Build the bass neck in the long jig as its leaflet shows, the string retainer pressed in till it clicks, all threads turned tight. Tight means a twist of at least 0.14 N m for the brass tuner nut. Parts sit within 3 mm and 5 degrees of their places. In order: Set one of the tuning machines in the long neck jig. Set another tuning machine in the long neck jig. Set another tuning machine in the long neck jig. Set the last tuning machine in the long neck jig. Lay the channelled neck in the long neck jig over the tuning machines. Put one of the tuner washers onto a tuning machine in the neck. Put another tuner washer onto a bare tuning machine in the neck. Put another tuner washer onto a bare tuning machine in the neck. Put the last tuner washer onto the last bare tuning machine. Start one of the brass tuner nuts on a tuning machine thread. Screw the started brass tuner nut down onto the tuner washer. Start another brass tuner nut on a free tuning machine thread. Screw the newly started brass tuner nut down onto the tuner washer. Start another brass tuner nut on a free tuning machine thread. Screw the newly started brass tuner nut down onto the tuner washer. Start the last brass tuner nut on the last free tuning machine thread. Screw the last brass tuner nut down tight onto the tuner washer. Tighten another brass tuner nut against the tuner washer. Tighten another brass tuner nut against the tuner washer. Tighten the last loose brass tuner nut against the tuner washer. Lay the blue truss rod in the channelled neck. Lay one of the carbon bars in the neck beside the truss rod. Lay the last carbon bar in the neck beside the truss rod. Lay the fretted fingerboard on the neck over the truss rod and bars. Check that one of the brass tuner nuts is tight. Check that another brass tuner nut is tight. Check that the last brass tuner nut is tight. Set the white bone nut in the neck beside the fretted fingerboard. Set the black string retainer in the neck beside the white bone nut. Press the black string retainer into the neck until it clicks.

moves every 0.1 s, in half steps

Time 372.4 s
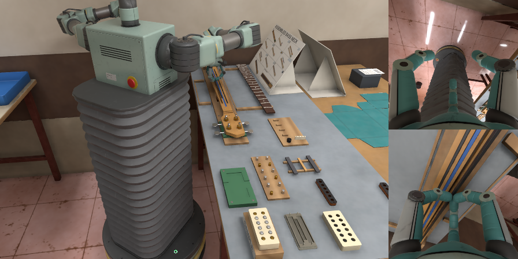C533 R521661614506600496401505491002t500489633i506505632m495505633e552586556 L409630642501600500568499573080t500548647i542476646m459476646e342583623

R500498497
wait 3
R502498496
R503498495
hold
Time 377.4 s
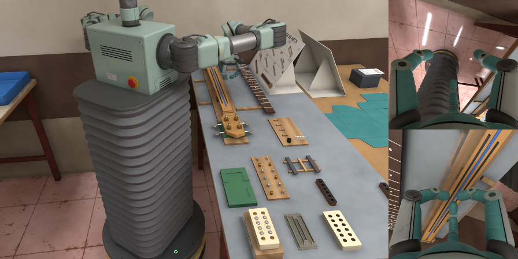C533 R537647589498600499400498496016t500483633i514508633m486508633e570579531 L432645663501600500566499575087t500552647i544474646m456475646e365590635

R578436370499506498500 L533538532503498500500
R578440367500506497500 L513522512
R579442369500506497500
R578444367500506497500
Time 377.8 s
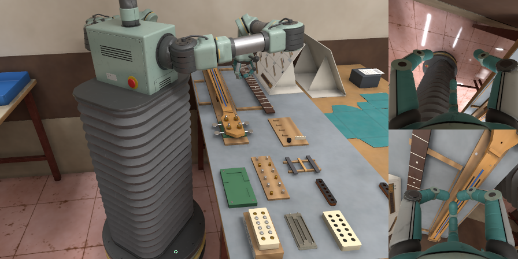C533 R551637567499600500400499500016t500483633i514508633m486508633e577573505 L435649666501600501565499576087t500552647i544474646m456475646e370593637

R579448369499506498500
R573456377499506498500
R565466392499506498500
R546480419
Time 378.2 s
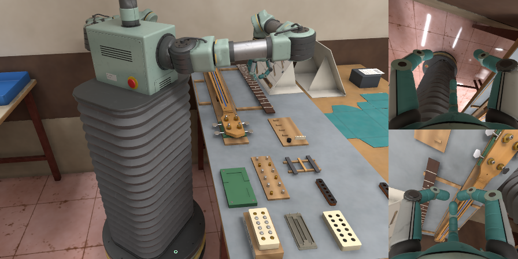C533 R563630546500600500400500503016t500483633i514508633m486508633e577572479 L435649666501600502565498576087t500552647i544474646m456475646e370593637

R532492445499504498500
R516500473
R506500489
hold
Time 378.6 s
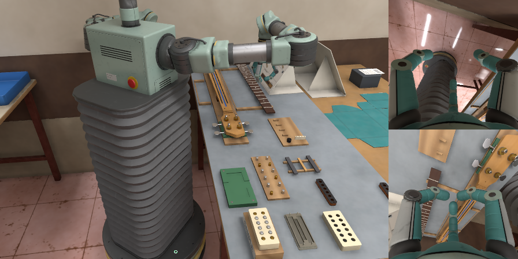C533 R566630541500600500400500504016t500483633i514508633m486508633e576573472 L435649666501600501565498576087t500552647i544474646m456475646e370593637

hold
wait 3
R497498500 L497498500
hold
hold
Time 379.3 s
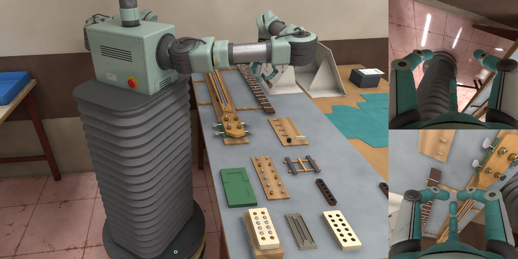C533 R566630541501600499400501504016t500483633i514508633m486508633e576573472 L435649666501600501565498576087t500552647i544474646m456475646e370593637

R496496498
hold
hold
R499498498
B500501494
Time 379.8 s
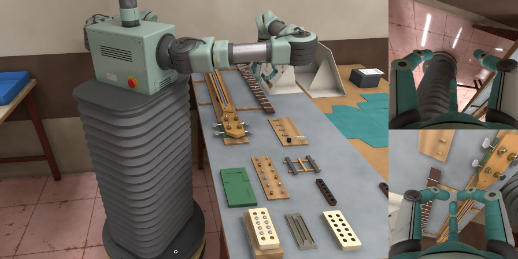C533 R566630541501600499400501504016t500483633i514508633m486508633e576573472 L435649666501600501565498576087t500552647i544474646m456475646e370593637

B501502484
B502503470
B503504458
B504506447
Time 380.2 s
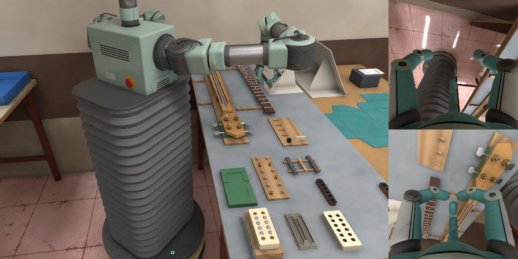C533 R567630531501600499401501513016t500483633i514508633m486508633e573573463 L448649667501600501572498570087t500552647i544474646m456475646e378593642

B504507438
B505508430
B505508423
L497496497 B506509418
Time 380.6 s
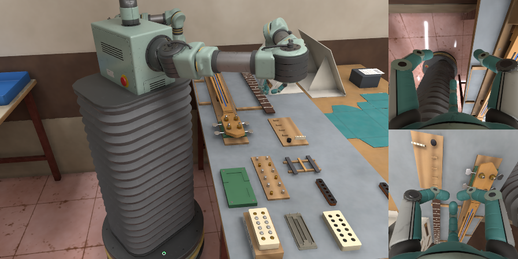C533 R567630508500600499406501533016t500483633i514508633m486508633e560573442 L477649665501600501584498554087t500552647i544474646m456475646e402593654

B506509415
B506509415
B505509417
B505509420
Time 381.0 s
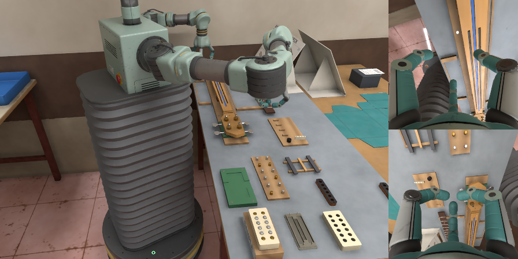C533 R562630485500600499414500551016t500483633i514508633m486508633e538573419 L506649657501600501593499536087t500552647i544474646m456475646e435593662

B505508425
B505507432
B504506442
B503505452
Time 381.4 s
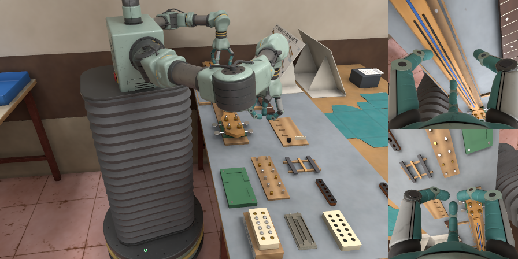C533 R552630463500600499427500568016t500483633i514508633m486508633e517573404 L534649643501600501599499515087t500552647i544474646m456475646e462593663

B503504463
B502503475
B501502487
hold
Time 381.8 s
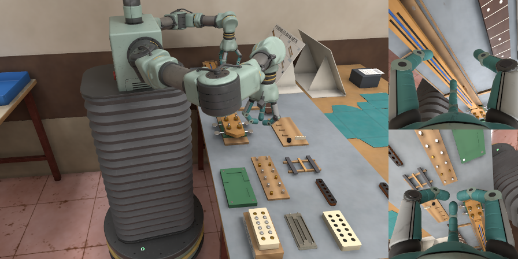C533 R548630457500600499431500573016t500483633i514508633m486508633e508573399 L541649637501600501600499509087t500552647i544474646m456475646e474593661

hold
hold
hold
L509492498
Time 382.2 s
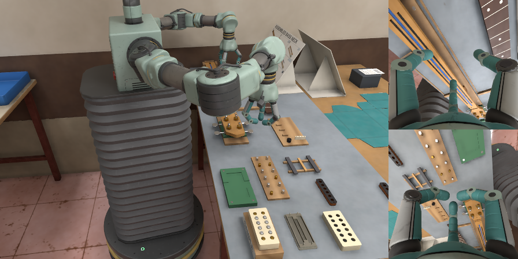C533 R548630457500600499431501573016t500483633i514508633m486508633e508573399 L541649637502600501600498509087t500552647i544474646m456475646e474593661

L522488494
L552496486
L579512481
L608536474
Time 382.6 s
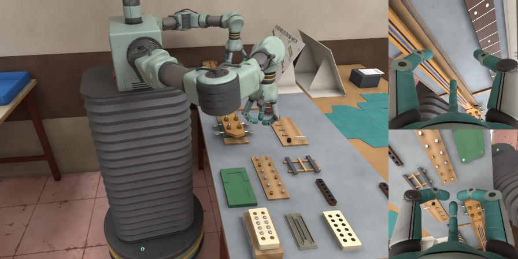C533 R548630457500600499431501573016t500483633i514508633m486508633e508573400 L550649635501600500600499509087t500552647i544474646m456475646e480592658

L622552472500498497500
L615564473
L595568478500498497500
L558560487
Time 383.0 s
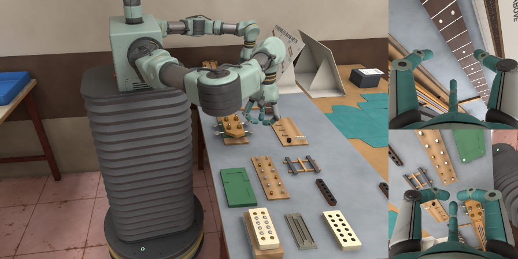C533 R549630457500600499431500573016t500483633i514508633m486508633e508573400 L570660631501600500599499510087t500552647i544474646m456475646e497597643

L527546495
L507524499
L498510501
hold
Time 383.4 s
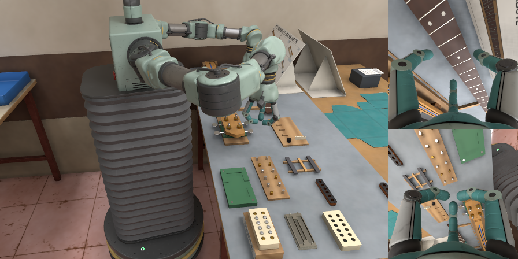C533 R548630457500600499431501573016t500483633i514508633m486508633e508573399 L572665630502600500599498510087t500552647i544474646m456475646e500600639

hold
hold
L497512500
L498526501
L498538501
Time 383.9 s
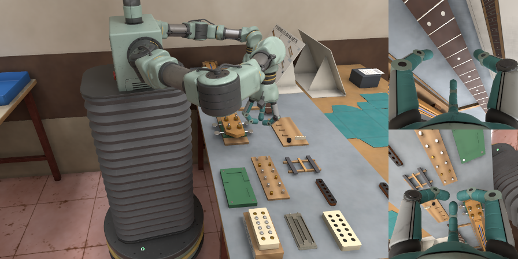C533 R548630457500600499431501573016t500483633i514508633m486508633e508573399 L572667630502600500599498510087t500552647i544474646m456475646e500601638

L498538501
L497526500
hold
hold
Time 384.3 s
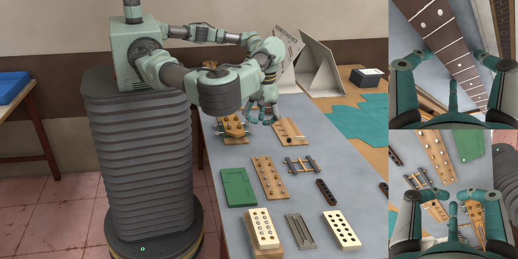C533 R549630457500600499431501573016t500483633i514508633m486508633e508573399 L572672630502600500599498510087t500552647i544474646m456475646e501604637

L496498501t500496500i496503500m504502500
Lt500488500i490506500m511506500
Lt500488500i490506500
Lt500498500i497502500m503502500
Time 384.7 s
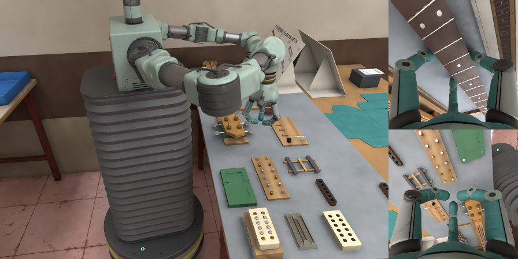C533 R548630457500600499431501573016t500483633i514508633m486508633e508573399 L572672630502600500599498510070t500544647i537478646m464478646e501604637

Lt500495499i493505499m507505499
Lt500487497i485510496m515510496
Lt500483496i482512494m518512494
Li487511495m513511495
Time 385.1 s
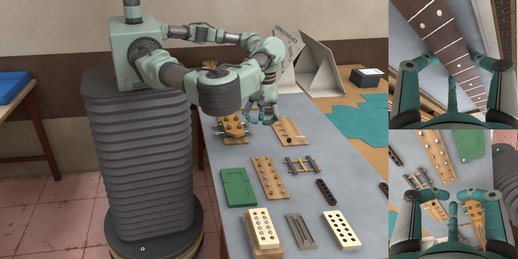C533 R549630457500600499431501573016t500483633i514508633m486508633e508573399 L572672630502600500599498510061t500544647i530480645m471480645e501604637

Lt500475494i488514495m512515495
Lt500477494i491514496m509515496
Lt500478495i493514497m507515497
Lt500480495i496514497m504515497
Lt500481496i498513498m502514498
Lt500483497i501512499m500513499
Lt500483497i502511500m498512499
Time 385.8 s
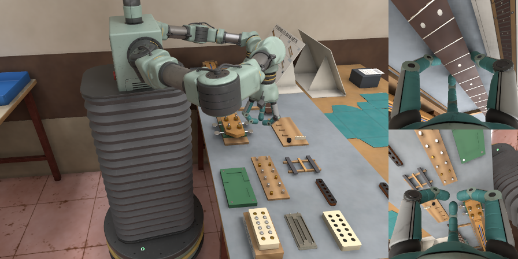C533 R548630457500600499431501573016t500483633i514508633m486508633e508573399 L572672630502600500599498510057t500545647i527482645m474482645e501604637

Lt500483497i502511500
L497496500t500483497i502511499
L497490500t500484497i502510499m498510499
L496482501
L492470499
L480460499
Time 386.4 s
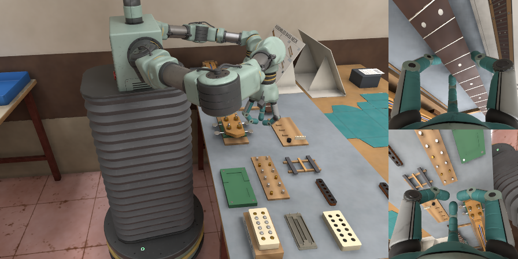C533 R549630457500600499431500573016t500483633i514508633m486508633e508573399 L572671630502600500599498510057t500545647i527482646m473482646e500603638

L454454496i494506497m506506497
L425450494
L399452491
L387456490497500500500e422494569
